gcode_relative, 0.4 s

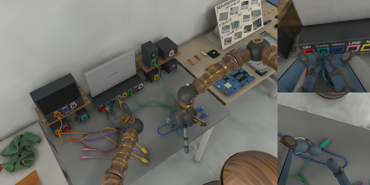R 507 34 58, 0 0 -100, 50 87 0, 24, tips 0 -21 163, 146 0 157, 0 22 162, -146 0 157. L 836 272 43, 88 4 -48, 33 -79 53, 4, tips 0 11 177, 8 0 177, 2 -12 178, -11 2 178. Base. Camera 87 520 1184, 52 -31 -80, -56 -83 -5

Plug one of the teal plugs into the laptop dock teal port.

T1 G91 G1 X-5.3 Y3.9 Z-44.7 A0.0 B0.3 C0.4 S23.4
T2 G91 G1 X2.9 Y0.0 Z0.7 A0.0 B6.7 C-0.1 S33.1
T2 M100 (thumb) 0.0 25.4 8.9
T2 M100 (index) 34.3 0.3 13.7
T2 M100 (middle) 0.1 -36.7 14.6
T2 M100 (ring) -37.5 -0.3 14.7
